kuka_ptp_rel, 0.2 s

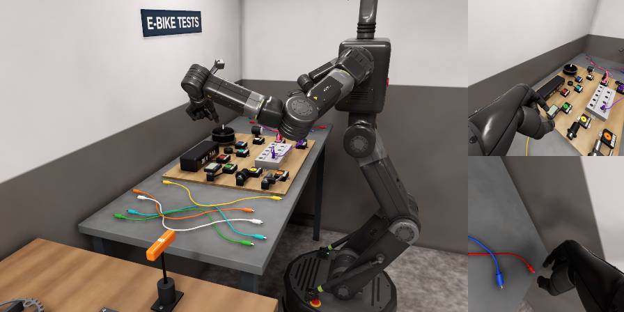R joints 49 87 -79 113 47 -97 104, 238 -553 923, -41 -8 -91, 20 -98 0, 10, tips 15 29 124, 15 64 126, 6 43 74, -10 41 66, -22 39 59. L joints 41 62 -15 76 107 -92 -14, 437 399 1113, -29 -49 -82, -87 50 0, 10, tips 15 -29 125, 15 -64 126, 6 -44 74, -10 -40 66, -21 -39 60. Torso joints 387. Base. Camera -69 1474 1421, 35 -87 -35, -93 -36 -2

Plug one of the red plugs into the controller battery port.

R: PTP_REL {A1 -2.85, A2 -0.83, A3 -1.97, A4 -4.96, A5 -0.66, A6 3.33, A7 -0.67}
R: GRIP(10.3)
L: GRIP(10.3)
